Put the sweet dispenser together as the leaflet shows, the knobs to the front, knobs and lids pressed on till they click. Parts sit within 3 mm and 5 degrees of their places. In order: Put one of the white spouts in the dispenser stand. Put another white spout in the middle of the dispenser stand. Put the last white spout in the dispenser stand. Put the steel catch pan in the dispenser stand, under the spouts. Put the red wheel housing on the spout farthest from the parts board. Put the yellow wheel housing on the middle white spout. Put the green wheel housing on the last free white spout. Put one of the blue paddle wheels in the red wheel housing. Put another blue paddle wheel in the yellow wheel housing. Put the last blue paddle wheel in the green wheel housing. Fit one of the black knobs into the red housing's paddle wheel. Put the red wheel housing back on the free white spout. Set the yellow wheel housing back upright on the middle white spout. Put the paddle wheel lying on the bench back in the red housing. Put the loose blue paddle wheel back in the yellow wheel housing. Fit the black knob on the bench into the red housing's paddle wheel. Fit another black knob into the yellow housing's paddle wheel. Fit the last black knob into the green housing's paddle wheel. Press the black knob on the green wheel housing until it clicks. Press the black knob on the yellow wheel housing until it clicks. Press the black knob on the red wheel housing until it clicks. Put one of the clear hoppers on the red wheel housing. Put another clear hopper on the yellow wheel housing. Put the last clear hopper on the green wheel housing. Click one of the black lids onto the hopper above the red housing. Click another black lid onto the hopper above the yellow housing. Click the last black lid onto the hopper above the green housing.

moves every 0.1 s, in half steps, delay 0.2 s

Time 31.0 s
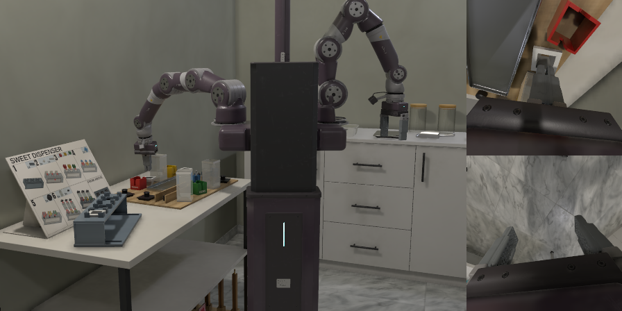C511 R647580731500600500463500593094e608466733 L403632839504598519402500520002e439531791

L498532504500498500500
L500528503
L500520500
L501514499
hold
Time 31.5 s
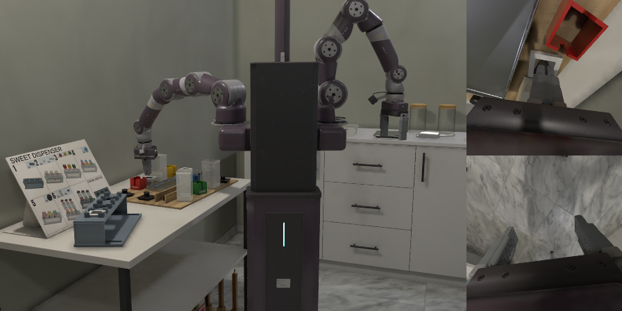C511 R647580731500600500463500593094e608466733 L402639840504598519402500519002e439539792

L501500499500500500519
L501494499
L501494499
L501494499
hold
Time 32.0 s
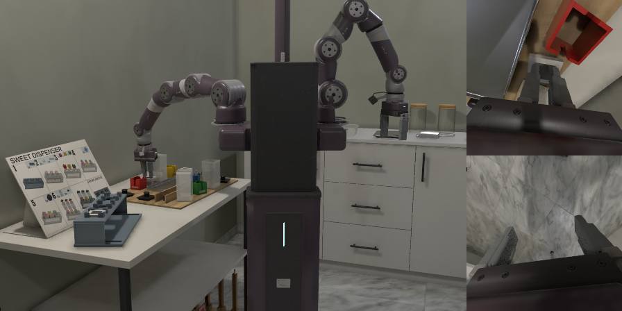C511 R647580731500600500463500593094e608466733 L402640840504598519402500519021e439540792

hold
hold
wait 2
L501498499500500500485
L501494499
L501478499
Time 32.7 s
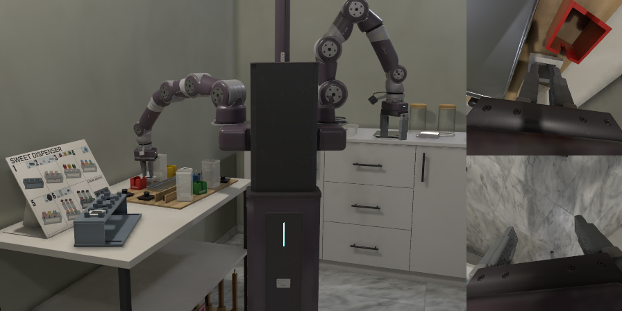C511 R647580731500600500463500593094e608466733 L402640840504598519402500519005e439539792

L501460499
L501450501
L504456504
L504490507
L503524506
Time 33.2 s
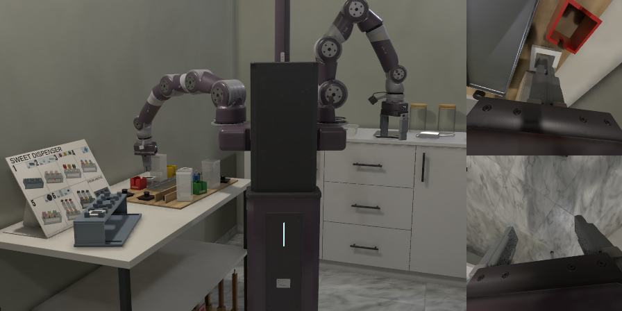C511 R647580731500600500463500593094e608466733 L402631841504598519402500519003e439532792

L501528501
L500510500
hold
hold
hold
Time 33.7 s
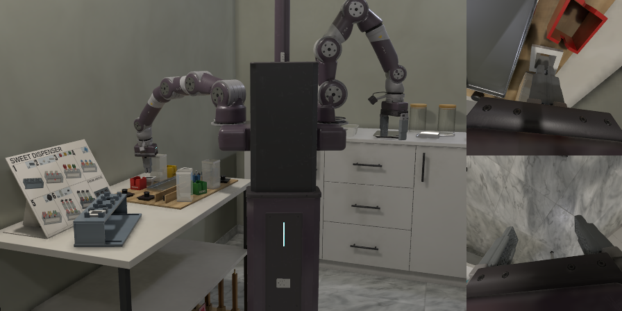C511 R647580731500600500463500593094e608466733 L403636842504598519402500519003e439536792

hold
L500512500501502501500
L500526500
L501530499
L501526499
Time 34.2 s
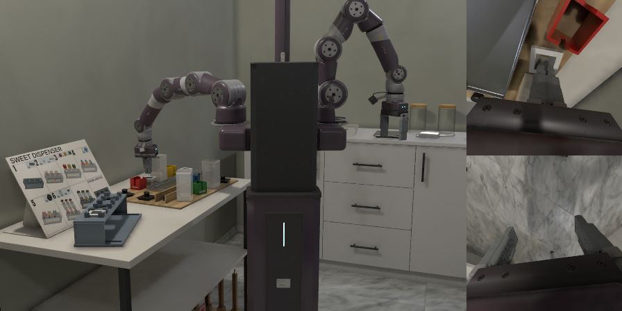C511 R647580731500600500463500593094e608466733 L403638842504598519402500519003e439538792

L501520499
L501512499
L501506499
L501500499500500500519
L501494499
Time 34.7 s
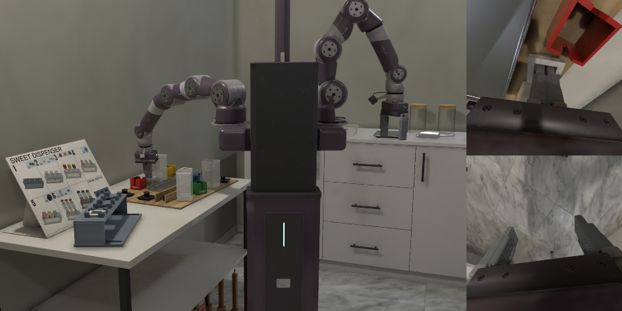C511 R647580731500600500463500593094e608466733 L403643842504598519402500520003e439543792

L501492499
hold
hold
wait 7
L501480499
L502460496
